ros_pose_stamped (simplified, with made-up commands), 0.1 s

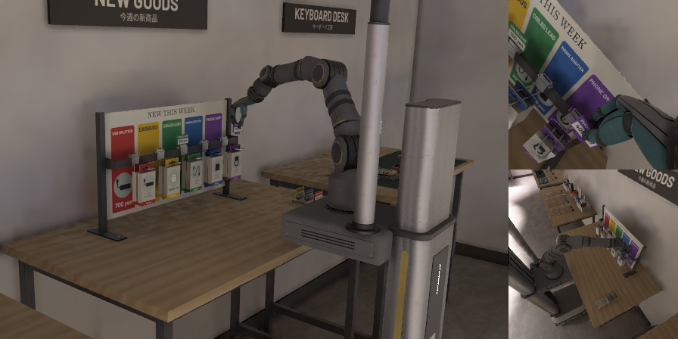R 610 -180 291, 7 2 -100, 100 6 8, 0, tips 12 33 105, 18 46 105, 3 46 106. Base. Camera -687 1516 622, 57 -79 -22, -81 -59 3
pose: {position: {x: 0.6097, y: -0.1796, z: 0.2915}, orientation: {x: 0.685, y: 0.728, z: 0.033, w: 0.021}}
gripper: {position: 0.0002}
thumb: {thumb_x: 0.0124, thumb_y: 0.0330, thumb_z: 0.1048}
index: {index_x: 0.0181, index_y: 0.0462, index_z: 0.1051}
middle: {middle_x: 0.0035, middle_y: 0.0455, middle_z: 0.1060}
base: {forward: 0.0000, left: 0.0000, turn_left: 0.000}

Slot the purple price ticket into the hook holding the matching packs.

pose: {position: {x: 0.6483, y: -0.1581, z: 0.3008}, orientation: {x: 0.686, y: 0.727, z: 0.035, w: 0.024}}
gripper: {position: 0.0000}
thumb: {thumb_x: 0.0124, thumb_y: 0.0390, thumb_z: 0.1029}
index: {index_x: 0.0178, index_y: 0.0430, index_z: 0.1039}
middle: {middle_x: 0.0038, middle_y: 0.0420, middle_z: 0.1042}
base: {forward: 0.0001, left: 0.0000, turn_left: 0.000}
